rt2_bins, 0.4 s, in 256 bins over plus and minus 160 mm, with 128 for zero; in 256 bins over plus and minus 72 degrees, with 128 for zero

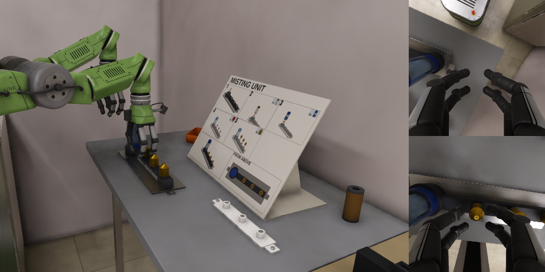R 507 51 57, 1 0 -100, 17 -99 0, 35, tips 19 -26 147, 18 25 147, -18 24 147, -18 -24 146. L 472 302 130, 0 0 -100, -36 93 0, 25, tips 19 20 146, 18 -21 147, -18 -20 147, -18 20 146. Base. Camera 203 -899 418, 46 84 -30, 88 -47 4

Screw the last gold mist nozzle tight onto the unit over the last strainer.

0 136 128 128 129 128 215 207 128 133 128 128 123 128 128 123 128 128 133 128 128 128 128 128 128 128 205 128 128 128 128 128 128 128 128 128 128 128 128 128 128 128
